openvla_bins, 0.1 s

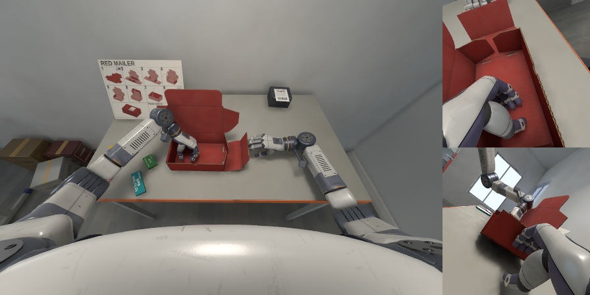R 147 24 689, -67 38 63, -74 -41 -54, 52, tips 15 14 124, 21 80 125, 4 80 125, -13 81 121, -27 83 109. L -159 52 690, -19 80 57, -96 -2 -28, 24, tips 15 -28 125, 22 -66 125, 4 -67 125, -12 -67 121, -28 -69 109. Base. Head 0 56. Camera 1406, 0 -56 -83

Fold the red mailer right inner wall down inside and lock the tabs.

118 126 125 128 119 134 138 128 128 128 128 128 128 128 128 128 128 128 128 128 128 128 128 128 128 128 128 128 65 128 128 128 128 128 128 128 128 128 128 128 128 128 128 128 128 128 128 128 128
